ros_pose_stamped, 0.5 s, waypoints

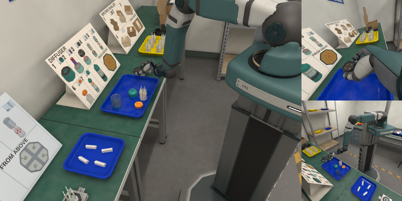R 7 -659 80, 48 -73 -49, -84 -55 0, 24, tips 15 19 124, 15 73 125, 7 44 64. Base. Camera 670 164 758, -51 -57 -65, -72 70 -5
pose: {position: {x: 0.0072, y: -0.6587, z: 0.0799}, orientation: {x: 0.758, y: -0.410, z: 0.445, w: 0.243}}
gripper: {position: 0.0242}
thumb: {thumb_x: 0.0151, thumb_y: 0.0193, thumb_z: 0.1244}
index: {index_x: 0.0150, index_y: 0.0733, index_z: 0.1251}
middle: {middle_x: 0.0067, middle_y: 0.0435, middle_z: 0.0642}
base: {forward: 0.0000, left: 0.0000, turn_left: 0.000}

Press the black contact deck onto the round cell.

pose: {position: {x: 0.0074, y: -0.6590, z: 0.0800}, orientation: {x: 0.758, y: -0.411, z: 0.444, w: 0.244}}
gripper: {position: 0.0091}
thumb: {thumb_x: 0.0152, thumb_y: 0.0295, thumb_z: 0.1222}
index: {index_x: 0.0161, index_y: 0.0628, index_z: 0.1233}
middle: {middle_x: 0.0067, middle_y: 0.0445, middle_z: 0.0632}
base: {forward: -0.0343, left: -0.0006, turn_left: 0.038}
